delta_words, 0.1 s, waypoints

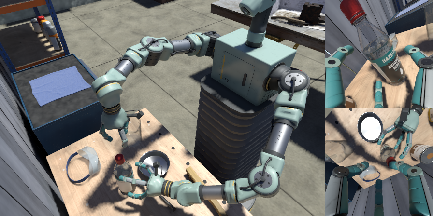R -185 659 546, 0 100 0, -45 0 -89, 54, tips 0 -35 147, 30 18 147, -30 18 147. L -161 844 477, -93 14 33, 34 0 94, 128, tips 0 73 147, 62 -36 147, -62 -36 147. Camera 966, -2 68 73, 100 3 0

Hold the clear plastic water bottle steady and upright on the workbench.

R right 1 open 1t500500500i500500500m500500500 L left 27 down 5 away 9 ccw 1 close 29t500486502i481511502m519511502
